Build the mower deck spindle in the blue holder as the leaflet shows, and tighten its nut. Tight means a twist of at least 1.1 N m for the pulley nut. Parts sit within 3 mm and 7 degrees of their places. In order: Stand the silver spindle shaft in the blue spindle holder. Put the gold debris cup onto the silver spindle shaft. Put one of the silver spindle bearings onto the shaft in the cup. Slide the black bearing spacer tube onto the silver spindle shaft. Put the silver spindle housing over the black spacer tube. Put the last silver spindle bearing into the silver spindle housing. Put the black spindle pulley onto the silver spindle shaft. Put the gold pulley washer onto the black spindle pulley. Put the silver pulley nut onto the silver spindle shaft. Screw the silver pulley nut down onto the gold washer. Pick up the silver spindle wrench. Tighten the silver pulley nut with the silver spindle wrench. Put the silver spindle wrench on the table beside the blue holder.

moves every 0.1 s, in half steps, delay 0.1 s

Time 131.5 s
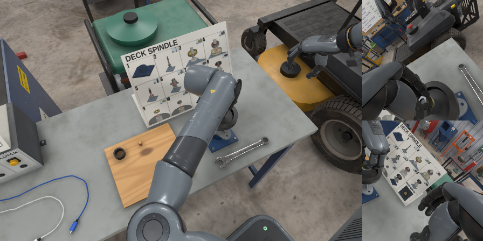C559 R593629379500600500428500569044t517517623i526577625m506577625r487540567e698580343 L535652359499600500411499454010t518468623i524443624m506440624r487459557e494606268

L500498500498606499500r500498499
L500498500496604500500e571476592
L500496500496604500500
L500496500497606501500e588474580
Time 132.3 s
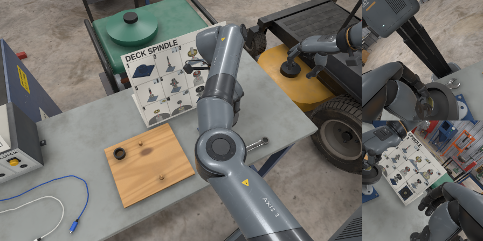C559 R594630380500600500428500569044t517517623i526577625m506577625r487540567e698580343 L535652360500600500439500579010t517468623i524443624m506439624r486457556e520598295

hold
hold
hold
Li500504498
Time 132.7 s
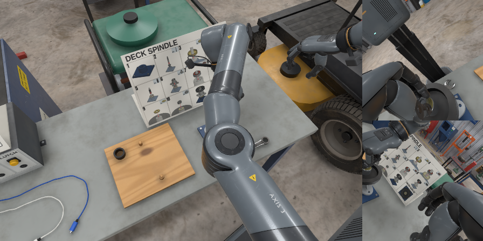C559 R593629380500600500428500569044t517517623i526577625m506577625r487540567e698579343 L535652360500600500446500584010t517468623i524444624m506439624r486457556e522598296

L503496499500498500500t500494498i500502499m500504498
Re501500498 L502498501500494500500t501500500i500500501m500501500e500492500
L502498501500488500500t500501500i500499500m500499500
L502500501500482500500t500502500i500499500m500499500
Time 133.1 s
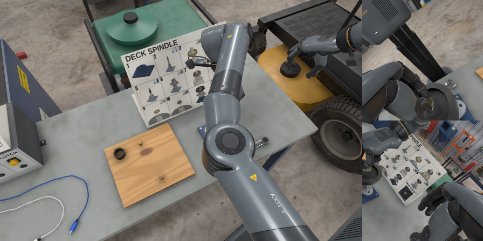C559 R593630380500600500428500569044t517517623i526577625m506577625r487540567e698579343 L535652360500600500445500583011t517468623i524443624m506438625r486457556e523597296

L501502503502472501500t500502500i500498500m500498500
L500502500502458501500t500503500i500497500m500498500
L499502497501438498500t500505500i501490500m500494499r500501504
Re500498500 L497502496503418499500i501489499r500501505e428494446
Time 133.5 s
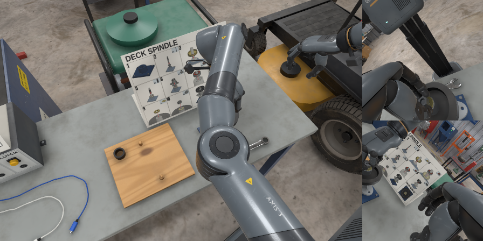C559 R593629380500600500428500569044t517517623i526577625m506577625r487540567e698579343 L535652360499600500428499569016t517471623i525440625m506436625r486457556e518597294

L497500496503408499500i501490500m500497500r500501505
L498498495503404499500i500497500r500501505
L501498498503404499500i500501500r500501505e434480420
L501500498503404499500i500503500m500501500r500501504
